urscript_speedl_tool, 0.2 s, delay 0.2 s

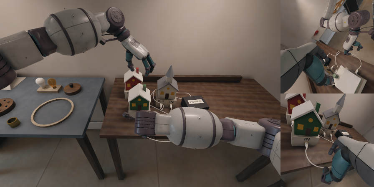R 57 613 425, -7 99 7, 61 -1 79, 32, tips 23 22 137, 24 95 139, 9 54 92. L -3 352 603, 9 98 18, -90 0 43, 63, tips 21 -16 153, 30 -100 155, 6 -99 154. Base. Camera 701, 0 64 76, 100 0 0

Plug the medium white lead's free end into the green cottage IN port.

speedl(in_tool([-0.083, -0.031, -0.008, -0.08, -0.10, -0.30]), a=5) # right
rq_move(186) # right
set_thumb([0.000, 0.000, 0.000]) # right
set_index([0.000, 0.000, 0.000]) # right
set_middle([0.000, 0.000, 0.000]) # right
speedl(in_tool([-0.005, 0.000, -0.019, 0.00, 0.00, 0.00]), a=5) # left
rq_move(121) # left
set_thumb([0.000, 0.000, 0.000]) # left
set_index([0.000, 0.000, 0.000]) # left
set_middle([0.000, 0.000, 0.000]) # left
set_base([0.000, 0.000, 0.00])
